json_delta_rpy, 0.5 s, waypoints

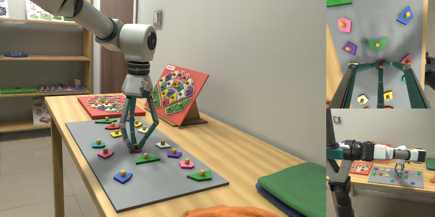R 520 -420 808, 0 0 -100, -77 63 0, 10, tips 0 -11 201, 10 6 200, -10 6 201. Base. Camera 193 -1096 1125, 50 82 -26, 86 -50 6

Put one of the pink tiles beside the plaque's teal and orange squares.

{"arm": {"position": {"x": 0.0, "y": 0.5, "z": 22.6}, "rotation": {"roll": 0.0, "pitch": 0.1, "yaw": 0.0}, "grip": 0.00, "thumb": {"thumb_x": 0.0, "thumb_y": 12.7, "thumb_z": -5.5}, "index": {"index_x": -14.6, "index_y": -8.3, "index_z": -7.2}, "middle": {"middle_x": 15.7, "middle_y": -8.9, "middle_z": -7.4}}, "base": {"forward": 0.0, "left": 0.1, "turn_left": 0.0}}
